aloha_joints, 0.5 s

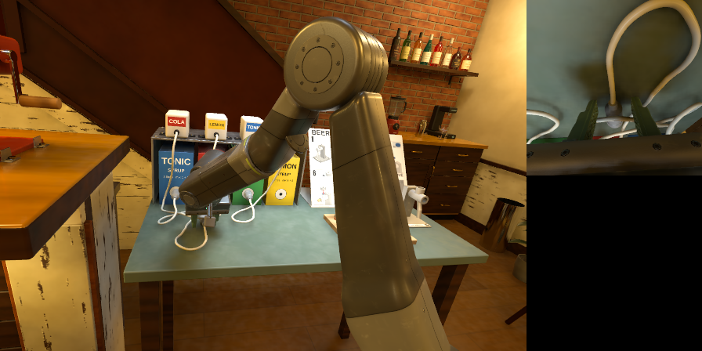R joints -30 35 91 -30 32 55, 620 195 19, 50 -1 -87, 3 100 0, 44. Torso joints 323. Base. Camera -80 311 411, 88 -35 -32, -33 -94 11
[-0.530, 0.604, 1.588, -0.525, 0.553, 0.955, 0.40, 0.323, 0.000, 0.000, 0.000]

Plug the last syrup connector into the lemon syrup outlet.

[-0.523, 0.617, 1.567, -0.518, 0.556, 0.941, 0.40, 0.323, 0.000, 0.000, 0.000]
